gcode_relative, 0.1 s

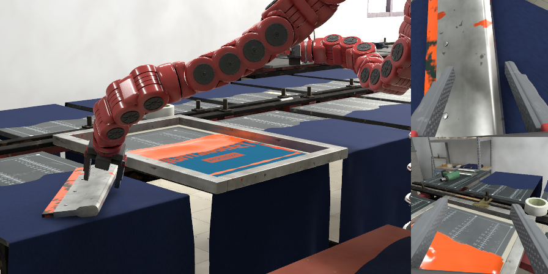R 692 -162 282, 85 52 -7, 51 -85 -14, 80. L 562 519 34, 61 -29 -74, -65 -71 -26, 64. Camera -764 1411 464, 72 -67 -20, -68 -73 0

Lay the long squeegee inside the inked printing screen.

T2 G91 G1 X0.2 Y0.0 Z-2.2
